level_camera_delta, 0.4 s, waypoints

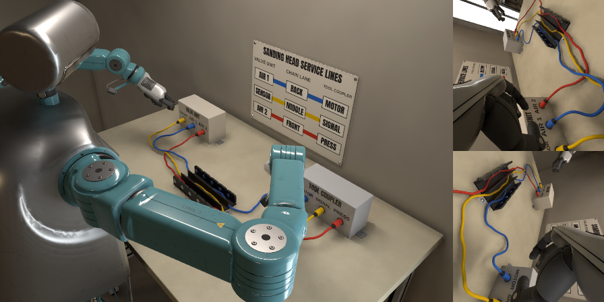R 154 632 773, 47 85 22, -43 0 90, 21, tips 16 22 106, 17 71 108, 6 44 74. L -212 633 1212, 31 85 42, -81 1 58, 15, tips 17 -26 106, 17 -68 108, 6 -43 74. Base. Camera 774, 0 56 83, 100 0 0

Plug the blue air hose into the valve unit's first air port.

done
